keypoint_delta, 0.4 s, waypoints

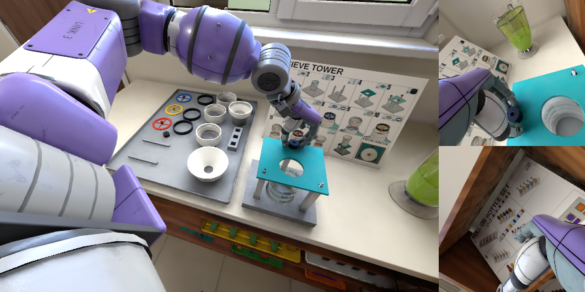R 331 405 -213, 61 0 79, 79 0 -61, 96, tips 15 -12 123, 21 106 124, 4 106 125, -13 107 122. L 202 334 332, -1 100 0, -99 -1 -14, 29, tips 14 -25 124, 24 -68 125, 7 -69 125, -10 -40 66. Base. Head 50 46. Camera 499, 0 72 69, 100 0 0

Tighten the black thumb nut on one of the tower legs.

R501500500498502501499500502t500500500i500500500m500500500r500500500 L502500502520500473480500527t500500500i500501500m500501500r500500500 B500500500
